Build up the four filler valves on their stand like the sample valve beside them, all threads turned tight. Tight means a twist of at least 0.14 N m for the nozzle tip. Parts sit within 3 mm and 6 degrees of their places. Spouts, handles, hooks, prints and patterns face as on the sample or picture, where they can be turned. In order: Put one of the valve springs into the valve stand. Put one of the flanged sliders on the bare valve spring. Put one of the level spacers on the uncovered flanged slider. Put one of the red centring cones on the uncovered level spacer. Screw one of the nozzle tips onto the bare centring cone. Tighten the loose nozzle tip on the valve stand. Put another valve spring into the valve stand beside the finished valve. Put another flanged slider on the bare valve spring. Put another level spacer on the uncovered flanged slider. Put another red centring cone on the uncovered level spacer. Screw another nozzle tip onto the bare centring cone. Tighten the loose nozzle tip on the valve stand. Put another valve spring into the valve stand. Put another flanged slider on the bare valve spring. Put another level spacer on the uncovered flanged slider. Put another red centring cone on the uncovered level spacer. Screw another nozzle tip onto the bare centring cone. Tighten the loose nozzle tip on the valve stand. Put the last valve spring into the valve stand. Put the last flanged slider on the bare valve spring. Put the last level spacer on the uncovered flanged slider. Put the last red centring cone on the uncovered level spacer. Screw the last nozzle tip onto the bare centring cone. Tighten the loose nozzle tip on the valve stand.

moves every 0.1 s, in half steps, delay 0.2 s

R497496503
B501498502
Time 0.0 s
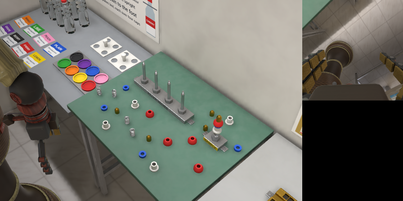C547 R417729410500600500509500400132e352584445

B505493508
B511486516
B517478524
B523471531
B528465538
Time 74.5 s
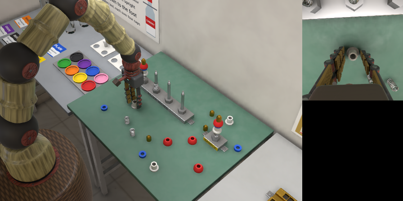C547 R473797526500600499564500423041e435642479

hold
hold
hold
R503478500
R504456501
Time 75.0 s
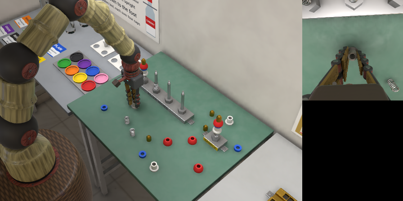C547 R473797526500600500564500423021e435641479

R513424507
R520404511
R530396519
R538400524
R545406531
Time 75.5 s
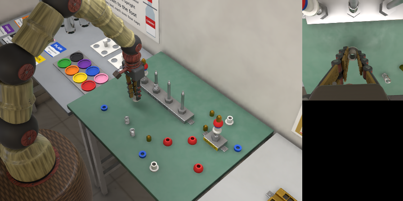C547 R476781528501600500564500423021e431633473

R553412537
R562428543
R569444547
R559470540
R542490529
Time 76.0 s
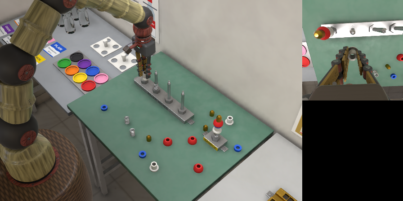C547 R488761537500600500564500423021e432630472

R521498513
Re515506513
hold
hold
R500508497
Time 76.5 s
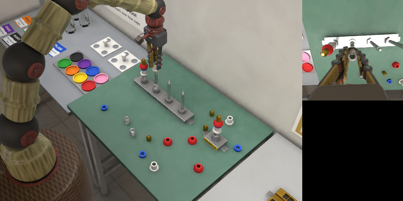C547 R498758544500600500564500423021e437634476

R500520497
R500528497
R500530497
R500534497
R499540496
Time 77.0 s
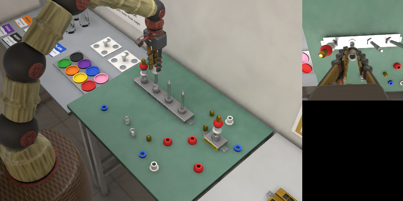C547 R498762544500600500564500423021e439636478

R499554496
R500560497500500500511
R500548497
R500530497
R499510496
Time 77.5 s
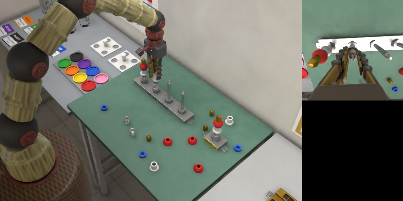C547 R498776544500600500564500423021e442643482

hold
hold
hold
hold
hold
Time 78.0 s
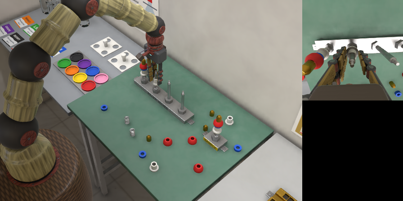C547 R497779544500600500564500423032e443643482

R500476497500500500515
R500450497
R500420497
R494412494
R469434486
R438470477
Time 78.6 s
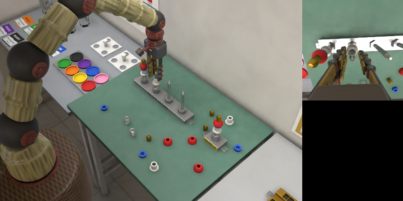C547 R498768544500600500564500423032e439637478

R413502468
R401518462
R399530460
R400538461
R403544464
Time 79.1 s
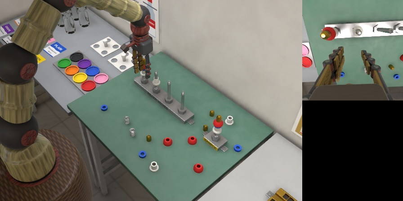C547 R478765537501600500564499423047e427628472

R406550464
R408554464
R408558464
R414564467
R422568470
